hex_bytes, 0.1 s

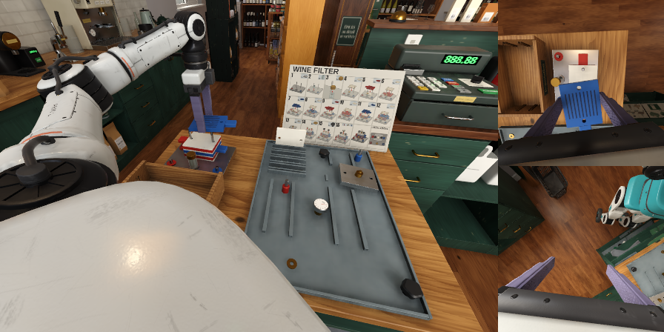R 482 85 -254, 0 100 0, -59 0 81, 128. L -143 337 607, 1 100 -1, 8 1 100, 89. Base. Head 54 41. Camera 504, 0 66 75, 100 0 0

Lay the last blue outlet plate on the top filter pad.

80080080080080080000087081783A81B81D856616800800800800800
